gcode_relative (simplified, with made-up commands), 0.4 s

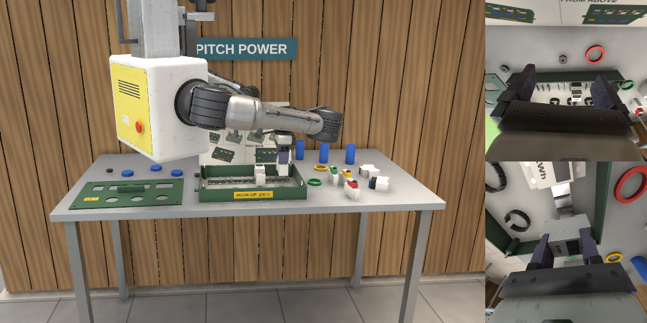R 512 -4 107, 0 0 -100, 55 83 0, 45. L 499 200 159, 0 0 -100, 70 -72 0, 94. Base. Camera -517 -1106 614, 57 75 -33, 80 -60 0

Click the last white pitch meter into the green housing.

T1 G91 G1 X0.5 Y-0.1 Z-3.0 A-0.1 B0.2 C0.3 S34.9
